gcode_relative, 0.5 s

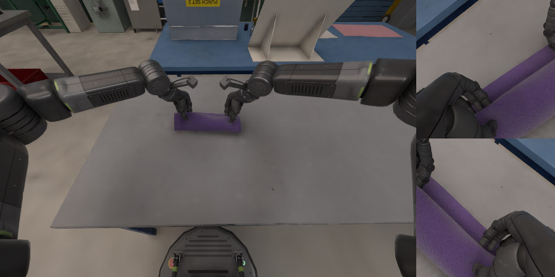R 572 -89 47, -21 15 -97, 97 19 -18, 27, tips 15 27 124, 21 67 125, 4 70 125, -13 66 122, -28 68 109. L 579 86 47, -21 -15 -97, -97 19 18, 21, tips 16 -33 123, 21 -68 124, 4 -70 125, -13 -68 121, -28 -70 110. Base. Head 0 46. Camera 138 0 482, 60 0 -80, 0 -100 0

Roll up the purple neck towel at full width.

T1 G91 G1 X-10.0 Y-0.1 Z6.8 A-0.1 B-13.8 C0.0 S9.4
T1 M100 (thumb) 0.2 5.8 -1.0
T1 M100 (index) -0.3 -4.1 0.0
T1 M100 (middle) 0.0 -4.5 -0.3
T1 M100 (ring) 0.0 -3.3 0.0
T1 M100 (little) -0.2 -3.8 -0.1
T2 G91 G1 X-10.0 Y-0.1 Z7.1 A-0.2 B-13.5 C0.0 S0.0
T2 M100 (thumb) -0.3 -5.0 -1.0
T2 M100 (index) 0.1 4.1 -0.7
T2 M100 (middle) 0.0 3.5 -0.9
T2 M100 (ring) 0.0 4.4 0.0
T2 M100 (little) -0.1 4.5 0.0
